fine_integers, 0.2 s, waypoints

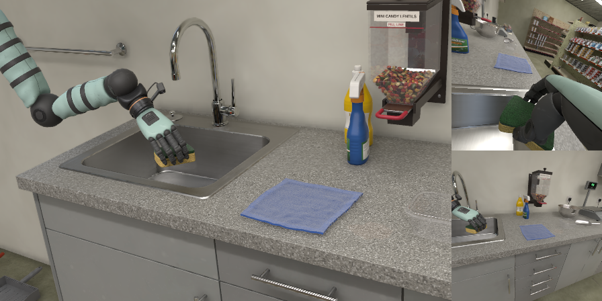R 592 77 979, 23 22 -95, 87 -49 10, 47, tips 15 11 124, 23 73 126, 5 73 126, -13 68 122, -32 68 110. Base. Camera 1519 -1015 1551, -54 76 -38, 83 54 -10
59236,7715,97873,-26031,-15511,-4896,4706,1548,1095,12445,2283,7325,12595,500,7276,12586,-1263,6798,12218,-3237,6761,10963,0,0,0

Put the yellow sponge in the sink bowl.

59314,7718,97913,-26029,-15512,-4903,3197,1474,1829,12450,2279,7070,12511,500,7143,12521,-1277,6640,12169,-3235,6690,10950,-2539,0,3
